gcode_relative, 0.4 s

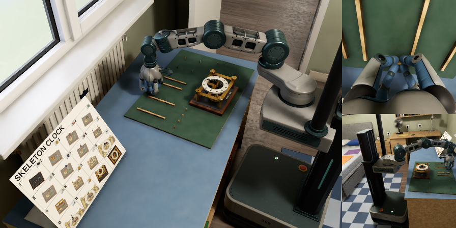R 717 160 27, 0 0 -100, 56 83 0, 10, tips 0 -14 158, 15 0 158, 0 15 158, -14 0 158. Base. Camera -13 1253 1139, 35 -62 -70, -87 -49 0

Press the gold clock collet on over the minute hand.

G91 G1 X-0.7 Y-0.3 Z2.7 A0.0 B0.0 C0.0 S0.0
M100 (thumb) 0.0 0.2 -1.3
M100 (index) -1.8 0.0 -2.4
M100 (middle) 0.0 -1.7 -2.3
M100 (ring) 2.0 0.0 -2.4
